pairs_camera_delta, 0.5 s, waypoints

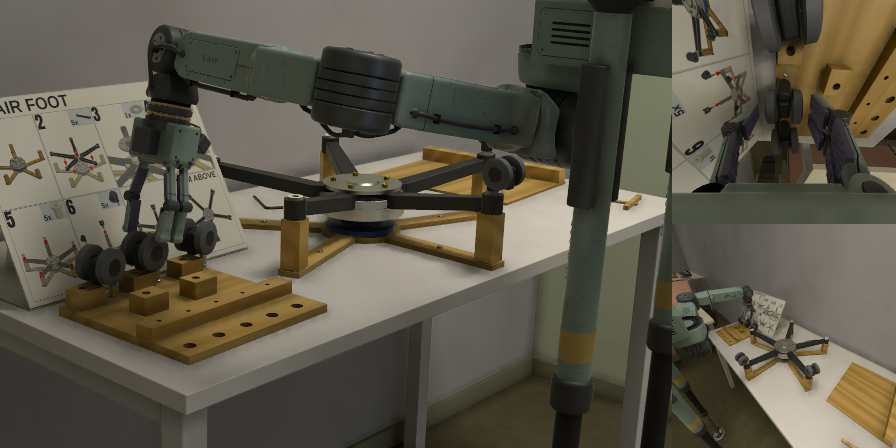R -261 3 1536, -17 98 6, 81 18 -56, 64. Base. Camera 513, 3 -96 -26

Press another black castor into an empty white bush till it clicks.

position x=+0 y=+22 z=+6 rotation rx=+0.0 ry=+0.0 rz=+0.1 | base forward=+0 left=+0 turn_left=+0.0
